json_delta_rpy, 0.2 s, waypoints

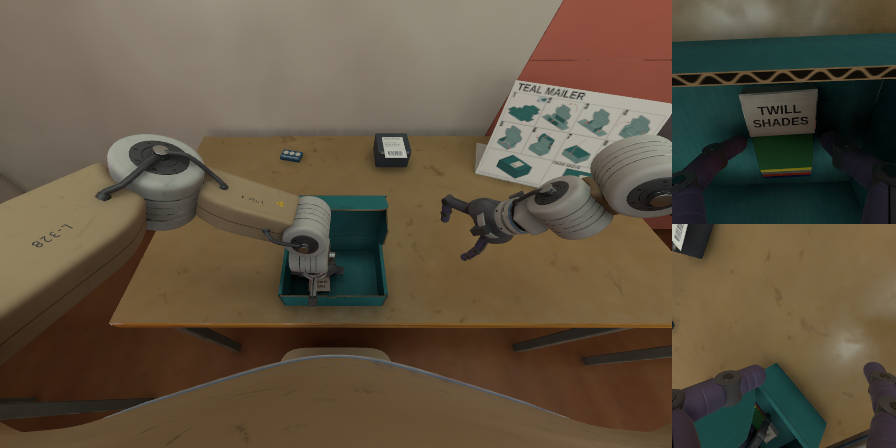R 398 -257 171, 44 25 -86, -67 -54 -50, 86, tips 0 -23 130, 0 79 144. L 352 44 19, 26 0 -97, 0 100 0, 66, tips 0 41 146, 0 -41 146. Base. Head 0 55. Camera 90 -2 632, 57 0 -82, 0 -100 0

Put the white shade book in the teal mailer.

{"right": {"position": {"x": 0.1, "y": -0.1, "z": 0.0}, "thumb": {"thumb_x": 0.0, "thumb_y": 0.2, "thumb_z": 0.2}, "index": {"index_x": 0.0, "index_y": -0.1, "index_z": 0.0}}, "left": {"position": {"x": -0.9, "y": 0.1, "z": 13.6}, "grip": 0.54, "thumb": {"thumb_x": 0.0, "thumb_y": 1.0, "thumb_z": 0.0}, "index": {"index_x": 0.0, "index_y": -3.0, "index_z": 0.0}}}
